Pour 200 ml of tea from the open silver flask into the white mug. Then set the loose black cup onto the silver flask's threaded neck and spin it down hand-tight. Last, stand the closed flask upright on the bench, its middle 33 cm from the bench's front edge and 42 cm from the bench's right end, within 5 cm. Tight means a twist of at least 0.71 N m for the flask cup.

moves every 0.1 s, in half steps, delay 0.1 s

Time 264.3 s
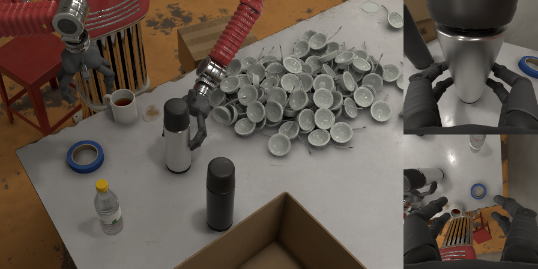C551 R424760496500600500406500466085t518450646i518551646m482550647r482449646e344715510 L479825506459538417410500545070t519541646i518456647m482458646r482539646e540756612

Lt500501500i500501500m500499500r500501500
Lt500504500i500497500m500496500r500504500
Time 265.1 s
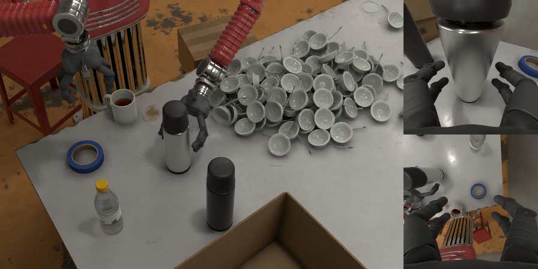C551 R424760496500600500406500466085t518450646i518551646m482550647r482449646e344715510 L478826507459537417410500545097t518555646i518442646m482445646r482554646e540756613

Li500502500
hold
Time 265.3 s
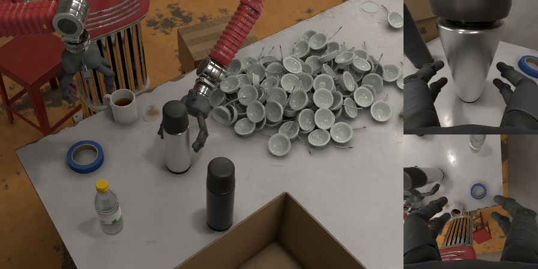C551 R424760496500600500406500466085t518450646i518551646m482550647r482449646e344715510 L479826507459537417410500545097t518555646i518443646m482444646r482556646e540756613

hold
L501496504
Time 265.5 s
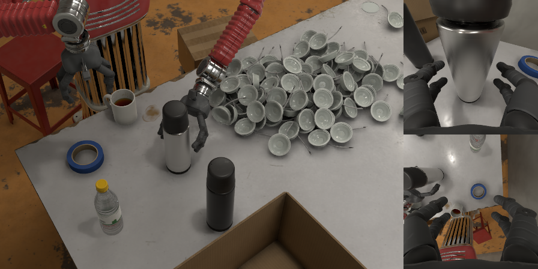C551 R424760496500600500406500466085t518450646i518551646m482550647r482449646e344715510 L479826507459537417410500545096t518555646i518444646m482444646r482556646e540756613

L505494511
L513490526
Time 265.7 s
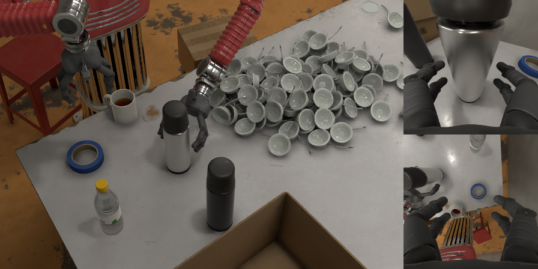C551 R424760496500600500406500466085t518450646i518551646m482550647r482449646e344715510 L479826507459537417410500545096t518555646i518444646m482444646r482556646e540756613

L522484542
L527474555
